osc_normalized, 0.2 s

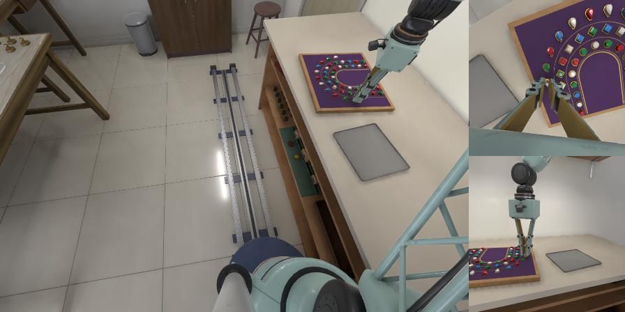R 819 75 54, 0 0 -100, 100 10 0, 12. Base. Camera 36 242 625, 41 23 -88, 50 -87 0

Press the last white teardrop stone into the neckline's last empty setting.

[0.002, 0.000, -0.021, 0.000, 0.000, 0.000, 1.00, 0.000, 0.000, 0.000]
